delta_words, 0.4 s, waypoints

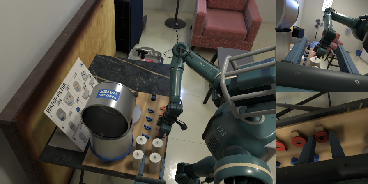R 153 1056 802, -21 98 5, -19 1 -98, 29. L 87 852 519, 17 -22 96, 98 -1 -18, 62. Base. Camera 1836, 2 69 73, 100 -3 0

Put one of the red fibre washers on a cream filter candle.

R left 11 up 126 near 43 close 28 L right 1 down 1 tipaway 0 B500500500
